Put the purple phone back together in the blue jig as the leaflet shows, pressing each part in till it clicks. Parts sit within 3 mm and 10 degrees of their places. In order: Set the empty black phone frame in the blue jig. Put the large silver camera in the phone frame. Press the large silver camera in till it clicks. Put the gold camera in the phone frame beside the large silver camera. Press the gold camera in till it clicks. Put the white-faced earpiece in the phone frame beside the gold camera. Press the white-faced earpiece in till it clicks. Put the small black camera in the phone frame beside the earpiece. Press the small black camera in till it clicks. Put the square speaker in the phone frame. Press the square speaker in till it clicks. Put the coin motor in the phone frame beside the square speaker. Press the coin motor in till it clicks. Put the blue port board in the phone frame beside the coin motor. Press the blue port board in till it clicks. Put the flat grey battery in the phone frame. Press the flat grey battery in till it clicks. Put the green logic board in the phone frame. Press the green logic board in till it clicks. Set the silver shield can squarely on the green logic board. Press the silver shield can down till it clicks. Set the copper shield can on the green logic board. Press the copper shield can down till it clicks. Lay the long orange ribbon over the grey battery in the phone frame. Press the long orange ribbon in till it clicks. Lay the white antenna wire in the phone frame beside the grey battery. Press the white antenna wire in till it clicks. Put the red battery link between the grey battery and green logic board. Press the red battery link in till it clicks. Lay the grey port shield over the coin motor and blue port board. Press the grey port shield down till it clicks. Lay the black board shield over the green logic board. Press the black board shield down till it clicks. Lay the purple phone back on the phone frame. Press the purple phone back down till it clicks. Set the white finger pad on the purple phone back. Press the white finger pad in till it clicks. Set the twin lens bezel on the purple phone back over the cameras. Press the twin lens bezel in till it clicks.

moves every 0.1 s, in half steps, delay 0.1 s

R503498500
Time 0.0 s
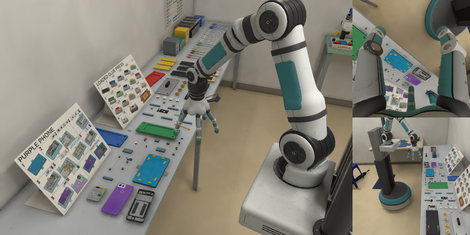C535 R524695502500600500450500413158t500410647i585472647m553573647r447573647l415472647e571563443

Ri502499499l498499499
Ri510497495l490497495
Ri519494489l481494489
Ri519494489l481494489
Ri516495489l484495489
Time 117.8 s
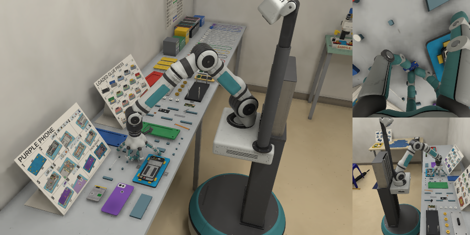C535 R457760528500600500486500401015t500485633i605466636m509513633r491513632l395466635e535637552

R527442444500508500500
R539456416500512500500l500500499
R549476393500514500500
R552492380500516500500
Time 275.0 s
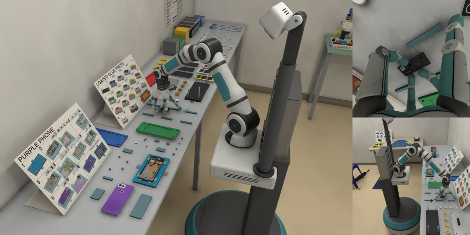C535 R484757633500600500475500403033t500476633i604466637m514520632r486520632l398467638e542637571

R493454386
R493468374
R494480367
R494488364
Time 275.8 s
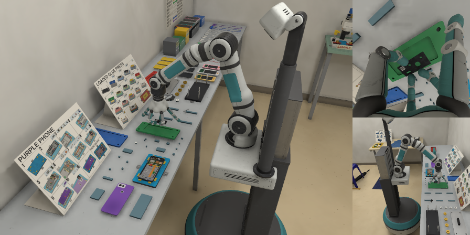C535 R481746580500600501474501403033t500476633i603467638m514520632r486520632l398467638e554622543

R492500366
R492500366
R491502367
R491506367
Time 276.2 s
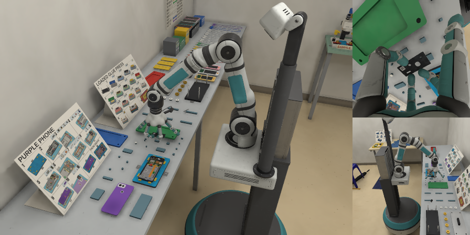C535 R480746551500600501474501403033t500476633i603467638m514520632r486520632l398467638e558620535

R493512374
R493516388
R496522415
R496528448
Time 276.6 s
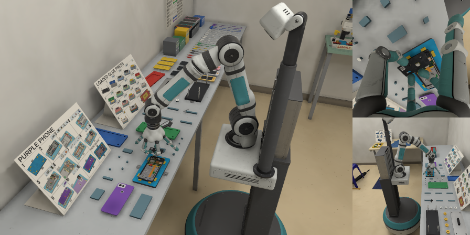C535 R478749523500600501474501403033t500476633i603467638m514520632r486520632l398467638e556620528

R497524473
hold
Rt500504497m501497499r499497499l501500501
hold
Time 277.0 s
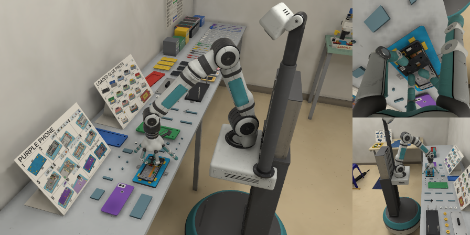C535 R478754516500600500475501403033t500476633i603467638m514520632r486520632l398467638e552622526

hold
Rl498499498
hold
R503500503
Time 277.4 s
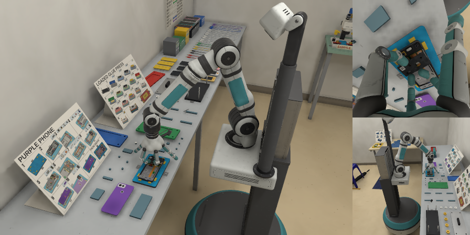C535 R478753516500600500475500403033t500476633i603467638m514520632r486520632l398467639e552622526

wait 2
R501498501
hold
R501500501
R503506503500506500500
R503514503500512500500
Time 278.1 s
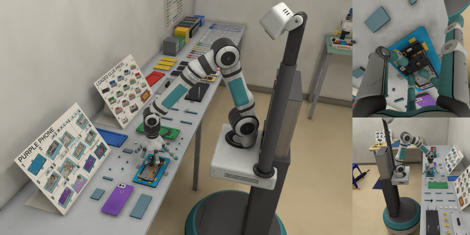C535 R478754516500600500475500403033t500476633i603467638m514520632r486520632l400467640e552622526

R503516503500510500500
R501514501500506500500
hold
R501502501
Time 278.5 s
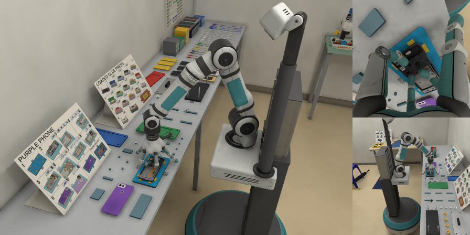C535 R478757516500600500468500405033t500476633i603467638m514520632r486520632l400467640e549623526

hold
R501498501
Rt500503499m501498500r499498500l497499498
Rt500501500m500499500r500499500l499500499
Rt500499500m500501500r500501500l499500500
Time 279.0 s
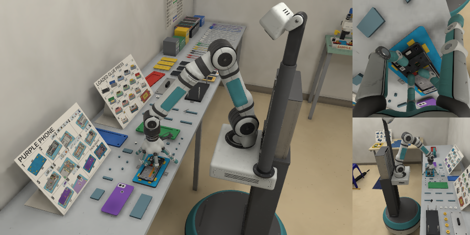C535 R478758516500600500468500405033t500476633i603467638m515520633r485520633l400467640e549623526

Rm500501500r500501500
Rt500498500m501501500r499501500l501500501
Rt500498500m501501500r499501500l501500501
Rt500496500m502503500r498503500
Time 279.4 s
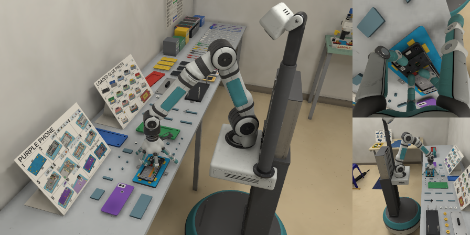C535 R478758516500600500468500405035t500475633i603467638m515521633r485521633l400467640e549623526

Rt500495500i503499498m503504500r497504500l496499497
Ri505498496l491497493
Rt500497500
Ri505498495l495498496
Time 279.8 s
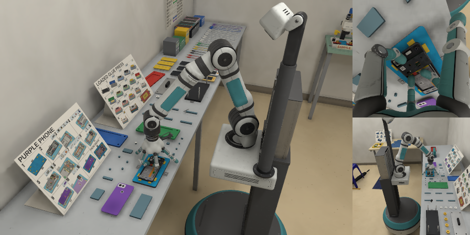C535 R478758516500600500468500405044t500470633i606466635m517524633r483524633l397466637e549623526

Ri505498496l496499496
Rl496499496
Rl495499495
Ri503499497l495499496
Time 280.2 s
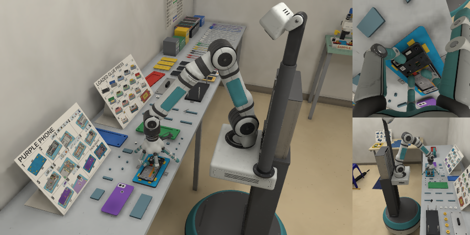C535 R478758516500600500468500405045t500469633i610464632m518525633r482525633l391464633e549623526

hold
R503496500
R501486496
R501478490499500501500
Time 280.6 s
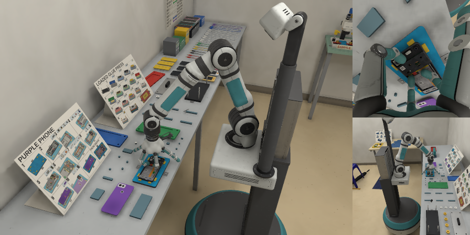C535 R478757516501600500468500405045t500469633i612463629m518525633r482525633l387464629e549623526

R499482477494500503500
R498492466492500503500
R497504470493500502500
R499514483494500503500
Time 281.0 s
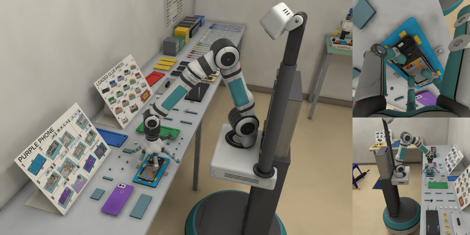C535 R477755510499600496468496405045t500469633i613463629m518525633r482525633l387464629e551622525

R501522493
R503528500
R503530500
R501534499t500498504
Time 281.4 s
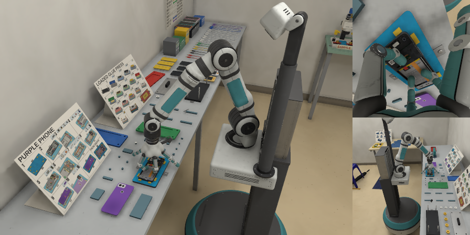C535 R477758509498600495468495406044t500471628i613463629m518525632r482525633l387464629e549623524

Rt500498506
R501526499t500498508
R503500497t500497509
R503476497t500497509m501500502
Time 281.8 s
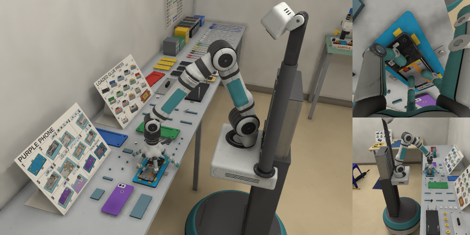C535 R477758509498600496468496405044t500471628i613463629m518525632r482525632l387464629e548623524

R501476499t500496507
R501486501t500499501
R503494503t500501497
Rt500502496
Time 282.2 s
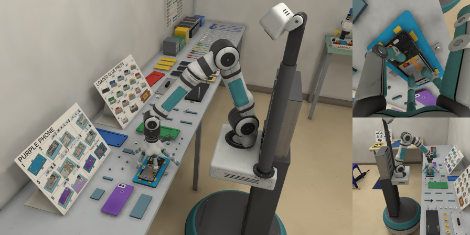C535 R477755508498600495468494405047t500467636i613463629m519525633r482525633l387464629e551622524

Rm499500500
hold
R499490499500498500500t500496504m502504504r497504504
R495474493501492499500t500493507m505506508r495506508
R486462482504480498500t500491510m506509511r495507510
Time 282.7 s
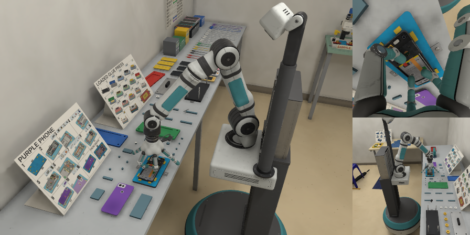C535 R477754508498600495468494405047t500468634i613463629m518525633r482525633l387464629e551622525

R472458466507462498500t500490510m506509510r494508510
R457464450507446498500t500490507m507509507r493509507
R446476437506434500500t500489503m507509503r493510504
R442486433501428501500t500489501m507509501r493510502
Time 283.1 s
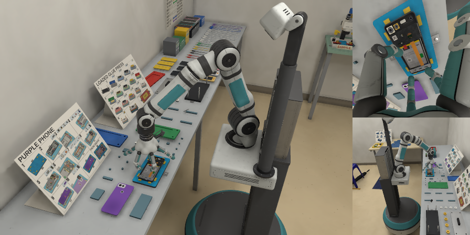C535 R471746501500600499495499400072t500457646i613463629m526536646r474535645l387464629e550623522

R442492431500426500500t500490500m505508500r494508500
R443496432500426500500t500493500
R442500433499426501500
R442500433499428501500m501501500
